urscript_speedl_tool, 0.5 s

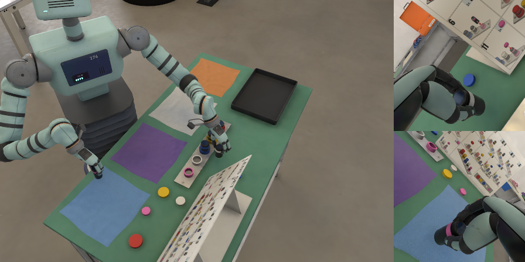R -393 1007 669, 0 100 0, 82 0 -57, 22, tips 13 21 104, 17 56 105, 3 56 105. L 90 1008 771, 0 100 0, -76 0 65, 26, tips 13 -19 104, 17 -58 105, 3 -59 105. Base. Camera 1103, 0 76 65, 100 0 0

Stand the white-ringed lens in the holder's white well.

speedl(in_tool([-0.001, 0.000, 0.000, 0.00, 0.00, 0.00]), a=5) # right
rq_move(233) # right
set_thumb([0.000, 0.000, 0.000]) # right
set_index([0.000, 0.000, 0.000]) # right
set_middle([0.000, 0.000, 0.000]) # right
speedl(in_tool([0.103, 0.094, 0.004, 0.00, 0.00, 0.08]), a=5) # left
rq_move(217) # left
set_thumb([0.000, 0.000, 0.000]) # left
set_index([0.000, 0.000, 0.000]) # left
set_middle([0.000, 0.000, 0.000]) # left
set_base([0.000, 0.000, 0.000])
